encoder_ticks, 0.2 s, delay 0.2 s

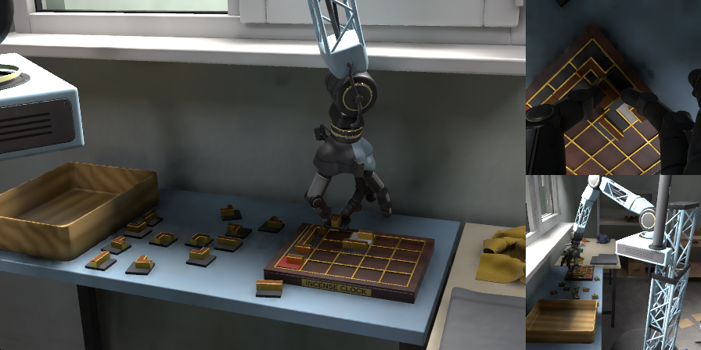R joints 4 60 8 101 20 18 -13, 726 81 80, 6 22 -97, 99 -12 3, 21, tips 0 -24 176, 30 97 175, 0 20 178, -30 97 175. Torso joints 692. Camera -61 -992 624, 47 82 -33, 86 -51 -3
2098,2729,2138,3193,2281,2247,1896,21,0,-24,176,30,97,175,0,20,178,-30,97,175,692

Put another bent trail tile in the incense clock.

2082,2740,2127,3191,2286,2227,1912,6,0,-20,174,30,101,173,0,13,176,-30,101,173,691
